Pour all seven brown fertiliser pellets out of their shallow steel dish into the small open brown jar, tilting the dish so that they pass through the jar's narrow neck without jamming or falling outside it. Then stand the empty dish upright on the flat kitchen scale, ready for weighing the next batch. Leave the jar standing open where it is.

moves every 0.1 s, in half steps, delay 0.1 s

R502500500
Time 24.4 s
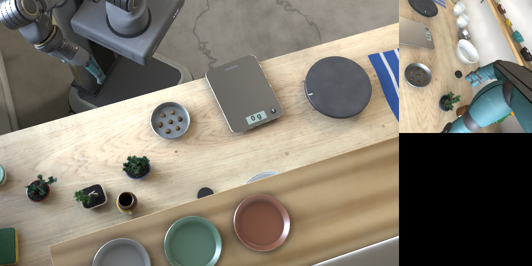C571 R440779385500600500589500454081t513490603i518589604m503590605e438784448

R510508499500498498500t500506501i500494501m500494500
R522520498500496496500t500511501i500489501m500488500
R542546499497490492500t500511501i500488501m500488500
R562574499495484488500t500512500i500489500m500488500
R578602498493480485500t500511500i500489500m500488500
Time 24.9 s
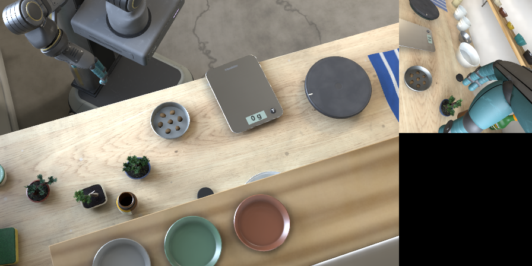C571 R444783385503600499590497457064t513501605i518577606m503578605e441781453

R584618498493476483500t500512500i500490500m500488500
R582626498493476481500t500512500i500489500m500488500
R576630500494478480500t500511500i500488500m500488500
R570634501495480484500t500509500i500494500m500495500
R566636499497484486500t500503500i500495500m500495500
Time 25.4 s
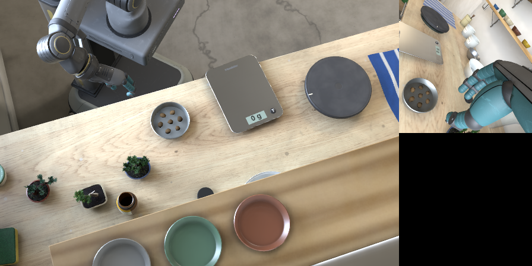C571 R461809384517598496595482473029t513518605i518559606m503559605e448776465

R560640497497488492500t500501500m500499500
R554640498t501506498i500493498m500496499
R546634501t500502500i500499500m500499500
R538620501t500501500i500501500
R528594500
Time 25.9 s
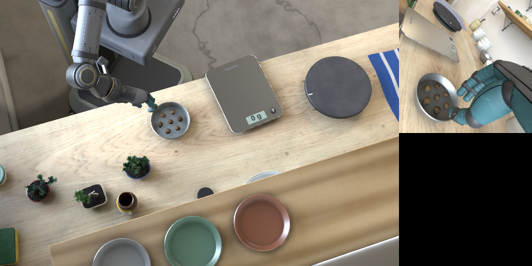C571 R473838384522597495595477480020t513523604i518555605m503556605e449776463

R518566499
R510538499
hold
R502504500
hold
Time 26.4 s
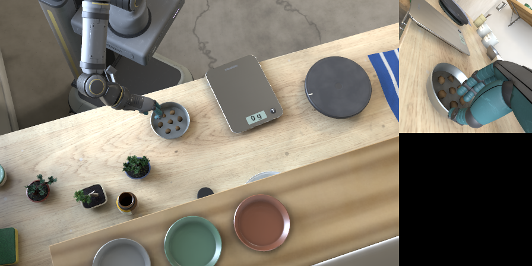C571 R476850384522597495595478480021t513522604i518556605m503556605e448777459

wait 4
R502498498
hold
hold
hold
R502510500
R500524500
R500538500
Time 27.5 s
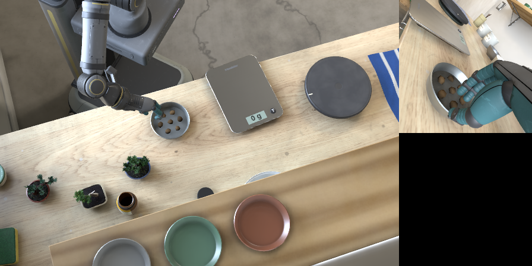C571 R476850384522597495595478480021t513522604i518556605m503556605e448777459

R500546500
R500540500
R500530500
R500516500
hold
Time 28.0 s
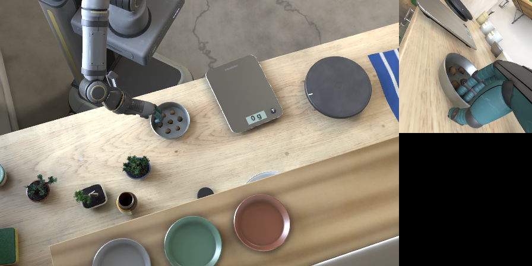C571 R476858384522597495595478480021t513522604i518556605m503556605e446778456

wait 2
Rt500504500i500495500m500495500
hold
Ri500495500m500494500
R502502498t500503500i500495500m500494500
Rt500503501i500495500m500494500
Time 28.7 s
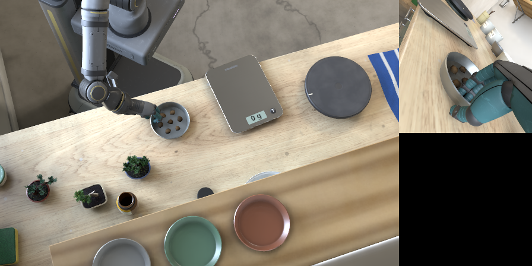C571 R476858384522598495595478480012t513526604i518552605m503551606e446779455

Rt500503501i500494500m500494500
Rt500504500i500494500m500494499
Rt500506500i500495500
Rt500503499m500499499
Rt501512496i499493497m500496498
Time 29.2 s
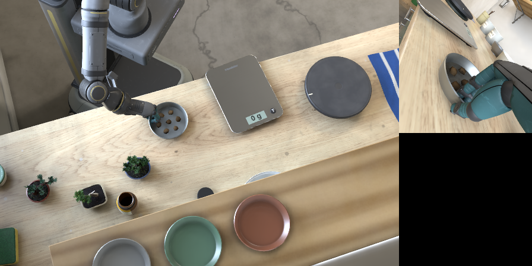C571 R476858384522597495595478480002t513530605i518544606m503544606e446779455

Rt502521490i499487493m501492496
R502502500t503527486i498483490m501490494
Ri497484491m501491495
Ri495486493
R502492500500500498500i497485492
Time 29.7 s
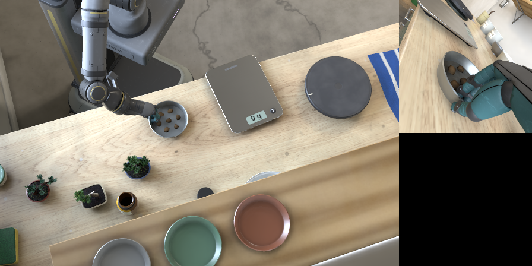C571 R476859384522597495595478480000t514532604i519542605m505543604e446779455

R502480498497500492500
R500454498495500484500
R498424500494500474500
R496392498494504472500
R489370493494510478500t503524488i498483491m498489494
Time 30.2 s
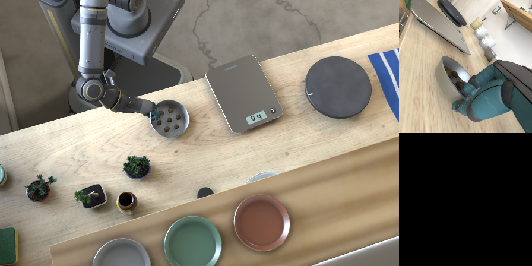C571 R476852384529595493593470480000t513533604i518543605m506544605e446778457

R483362483497518488500
R476368476500526498500
R470392468500534504500
R465424461500544506500
R458452453498552506500
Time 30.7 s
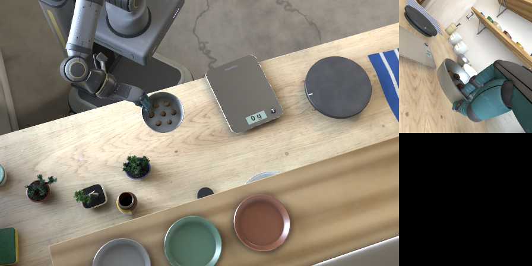C571 R472825380535593486587462468000t513533604i517543605m502544605e450775466

R454468443496558506500
R449476438490564507500
R451480434487568509500
R457486433483572515500
R465490432480574524500
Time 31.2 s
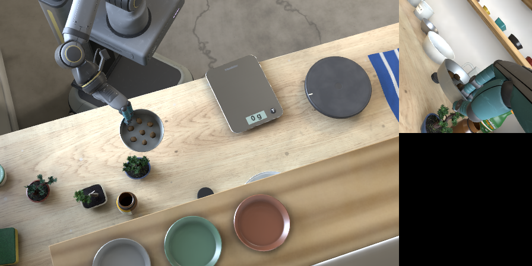C571 R461817368521593470568464436000t513533604i517543605m502544605e452774471

R475492440480566528500
R484492451482552527500
R491494461486540525500
R495494464488534523500
R497496466490530523500
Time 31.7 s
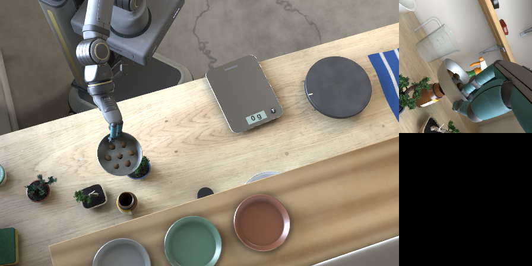C571 R454815356489589457540464416000t513533604i517543605m502544605e455774474

R500496468490526523500
R500498470494522523500
R500496470494520523500
R498494470494518523500
R498494468494520527500e483508461
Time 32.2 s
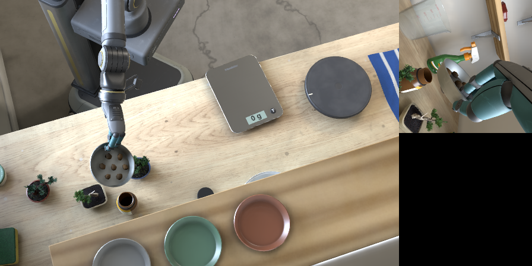C571 R453815349466583457530466411000t513533604i517543605m502544605e454774470

R497496458499520538500e477514440
R496498446506518552500
R498504442519508559500
R500514446529500560500
R501524458534494554500
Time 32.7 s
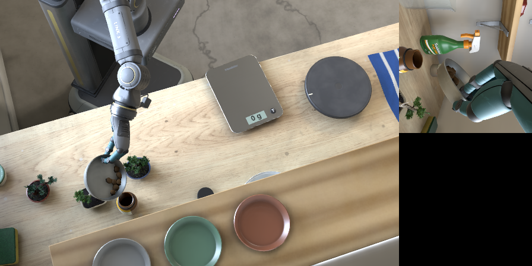C571 R451814339435568466528480406000t513533604i517543605m502544605e449780452

R502528468532492546500
R502524478525492534500t503523489
R503516486516494521500
R503508492507496512500
hold
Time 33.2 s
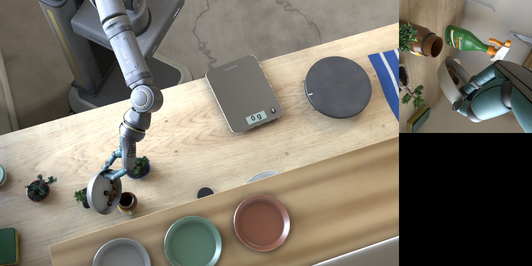C571 R451819333420554474535506406000t513533604i517543605m502544605e450785443

hold
R500498500500500500500
hold
hold
R502498500506496502500
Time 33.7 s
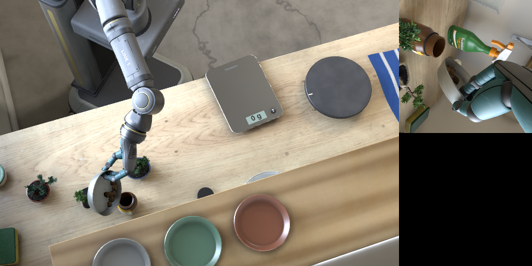C571 R451819333419553474535508407000t513533604i517543605m502544605e450785442

R502496500512490505500
R500494500519486507500
R500492498521484506500
R500492498523482508500
R500492498523482508500
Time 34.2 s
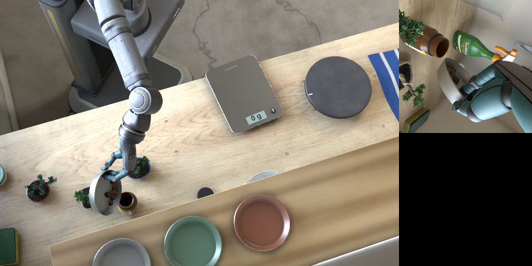C571 R451818333419553473541518410000t513533604i517543605m502544605e449786441

R500492500523482508500
R502492500523482508500
R502494500523482508500
R500494498519484507500
R500496498512490505500
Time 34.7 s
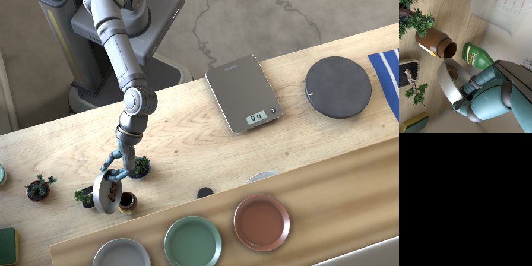C571 R450817333420552472551535421000t513533604i517543605m502544605e448788438

hold
hold
hold
hold
hold
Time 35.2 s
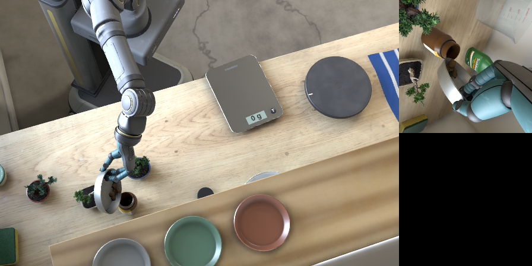C571 R450816332420552471553540426000t513533604i517543605m502544605e448789437

hold
Rt502523489m502488493
hold
hold
R506498496506500504500
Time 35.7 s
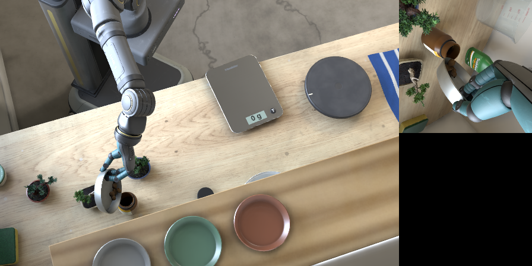C571 R450816332420552471553540426000t513533604i517543605m503544605e448789437

R507498489513498509500
R511498483517498513500
R509500483517498513500
R507500489513498509500
hold
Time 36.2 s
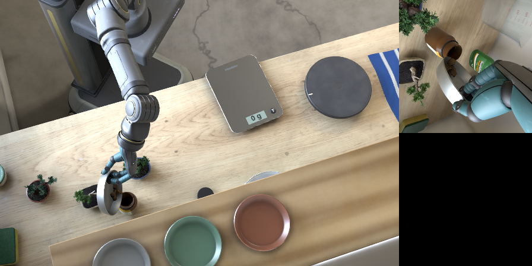C571 R451816330417550474551549430000t513533604i517543605m504544605e452795431

hold
hold
hold
R504502502492502505500
R508504501487506509500
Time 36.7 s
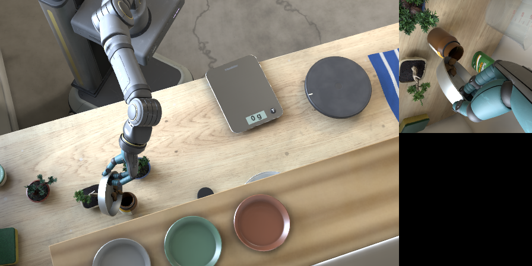C571 R452816330416549475551552432000t513533604i517543605m504544605e453797429

R510504501483508513500
R510504501485506513500
R508504501489504509500
R502502502494502504500
R502500500
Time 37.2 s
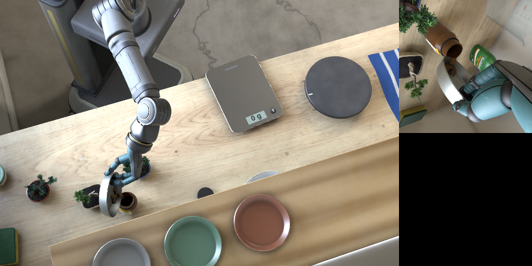C571 R453817330412540474544549425000t513533604i517543605m504544605e454794432

hold
hold
R502496498506498504500
R504492496512498505500
R506490494516498505500t503523490
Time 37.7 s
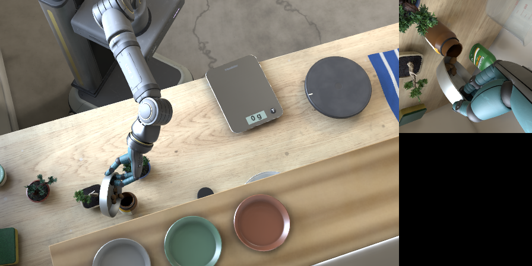C571 R453817330412539475544549425000t513533604i517543605m504544605e454794432

R506492496516498505500
R504494498512498503500
hold
R502498500
hold
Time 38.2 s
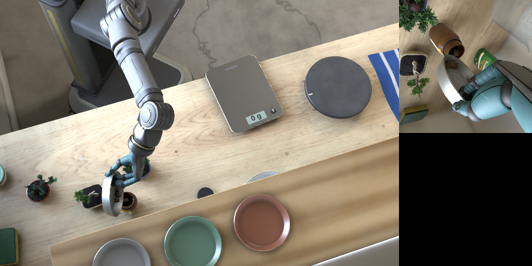C571 R454815329411539477543558431000t512533604i517543605m504544605e459800427

hold
Rt504524488
hold
hold
R502502500494504506500
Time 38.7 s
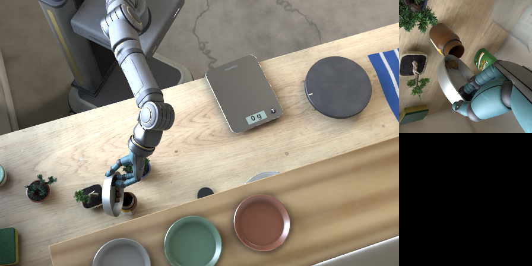C571 R454815329411539477543558431000t513533604i517543605m504544605e459800427

R506504502491508511500
R508504501489510515500
R508504501489510515500
R504502502491506511500
hold
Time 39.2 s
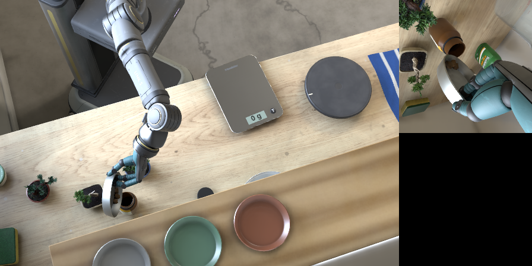C571 R455816329407530480534557425000t513533604i517543605m504544605e461799427

R502498500
hold
R502500500
hold
R502500500500500504500
R506500500500500506500
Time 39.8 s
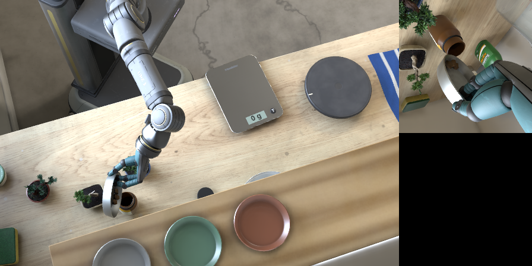C571 R455816329406529480533556424000t513533604i517543605m504544605e461799428

R508500499501500508500
R508498499501500508500
R506498500500500506500
hold
hold
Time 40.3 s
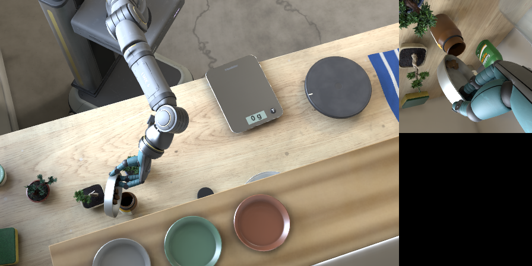C571 R456816329405524480531558425000t513533604i517543605m504544605e462800427

hold
hold
R504500500500500506500
R506500500501500510500
R510500499501502512500
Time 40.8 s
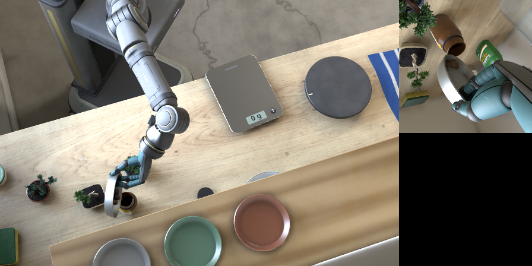C571 R456816329405523480530558425000t513533604i517543605m504544605e463800427

R510498499501502512500
R508498499
hold
hold
hold
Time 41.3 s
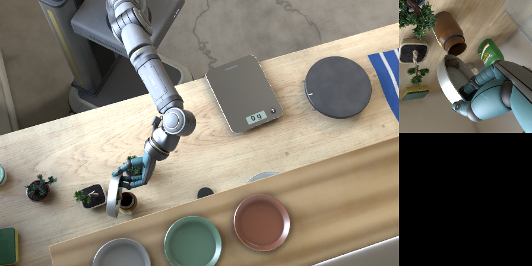C571 R458816329403517481525561425000t513533604i517543605m504544605e465803426

hold
hold
R504500502500500506500
R508500501501500510500
R512502501503500514500
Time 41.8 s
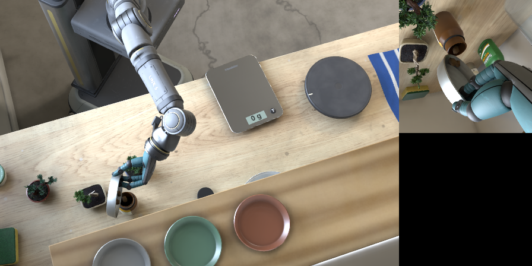C571 R458816329403516481525561425000t513533604i517543605m504544605e465803426

R516500501503500516500
R516500501501498518500t505523489
R516500503502500520500
R514502501501500518500
R512502501501500516500
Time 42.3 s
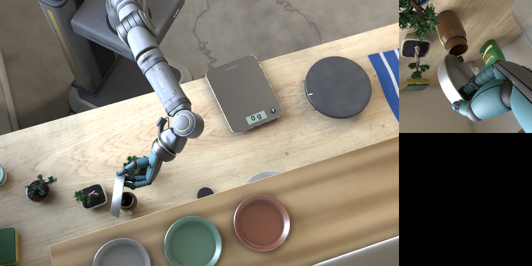C571 R461816329402505481517565426000t514533604i517543605m504543605e469805425

hold
R504500502
hold
hold
hold
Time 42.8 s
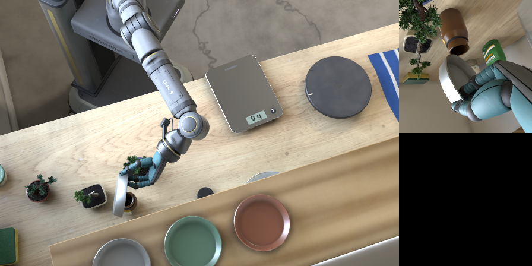C571 R462816329402498481513566426000t514532604i517543605m504543605e471806425

R494488506495500490500
R489474513488498479500e463458519
R488452531475498458500
R494436549464496443500
R510426575457494431500
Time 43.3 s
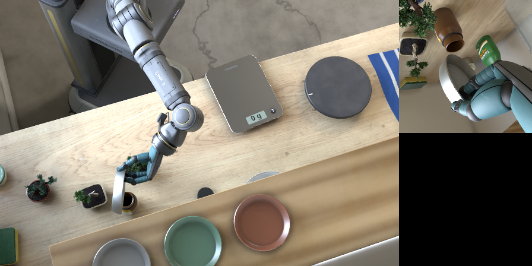C571 R461810333403515479526553419000t514532604i517543605m504543605e463795431

R525430596455492429500t503524489
R544450609459490431500
R557476614465492432500
R571500615473492436500
R581514616481494437500
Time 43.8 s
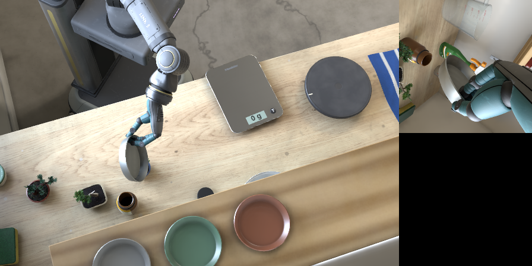C571 R469802352420549464546512412000t514532604i517543605m504543605e456778456

R591522615487494441500
R597528613494492442500
R601532609498490446500e523506613
R598538605502488446500
R598544599504488448500
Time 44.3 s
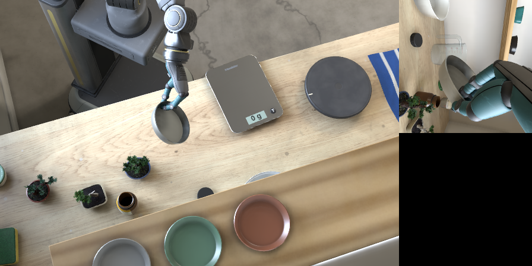C571 R490808376449574455551483415000t514532604i517543605m504543605e461774486

R597554593508486449500
R599564589510486451500
R599574585510486453500
R599582583511486455500
R596590581511488459500
